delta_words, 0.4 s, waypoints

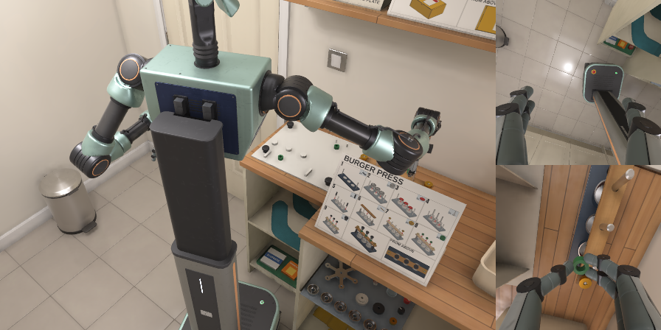R 570 1040 1125, 2 100 3, 36 -3 93, 13, tips 0 -14 145, 12 16 146, -12 16 146. L -338 1076 1256, 0 100 0, 94 0 -33, 126, tips 0 75 145, 12 -74 147, -12 -74 147. Base. Camera 1203, -2 66 75, 100 3 0

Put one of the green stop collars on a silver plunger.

R right 14 up 4 away 12 cw 9 close 13t500508497i500494498m500493498 L right 0 tipaway 0 B500500500
